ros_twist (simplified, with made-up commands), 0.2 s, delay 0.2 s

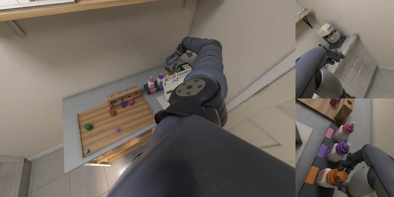R 332 -718 164, -7 -10 -99, 64 76 -12, 14, tips 15 31 124, 24 59 125, 7 60 125, -10 43 56, -22 42 50. L 429 420 391, 32 11 -94, -88 -32 -34, 96, tips 15 12 123, 21 -106 124, 4 -106 125, -13 -107 122, -28 -104 102. Base. Head -54 55. Camera 93 -58 708, 34 -46 -82, -81 -59 0

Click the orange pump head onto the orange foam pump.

right_twist: {linear: {x: 0.001, y: 0.007, z: -0.024}, angular: {x: 0.00, y: 0.00, z: 0.00}}
right_gripper: {position: 0.013}
right_thumb: {thumb_x: -0.005, thumb_y: -0.055, thumb_z: 0.015}
right_index: {index_x: 0.008, index_y: 0.039, index_z: 0.011}
right_middle: {middle_x: 0.000, middle_y: 0.025, middle_z: 0.010}
right_ring: {ring_x: 0.000, ring_y: 0.000, ring_z: 0.000}
right_little: {little_x: 0.000, little_y: 0.000, little_z: 0.000}
left_twist: {linear: {x: 0.000, y: 0.000, z: 0.000}, angular: {x: 0.00, y: 0.00, z: 0.00}}
left_gripper: {position: 0.096}
left_thumb: {thumb_x: 0.000, thumb_y: 0.000, thumb_z: 0.000}
left_index: {index_x: 0.000, index_y: 0.000, index_z: 0.000}
left_middle: {middle_x: 0.000, middle_y: 0.000, middle_z: 0.000}
left_ring: {ring_x: 0.000, ring_y: 0.000, ring_z: 0.000}
left_little: {little_x: 0.000, little_y: 0.000, little_z: 0.000}
cmd_vel: {linear: {x: 0.000, y: 0.000}, angular: {z: 0.00}}
head: {pan: 0.00, tilt: 0.00}
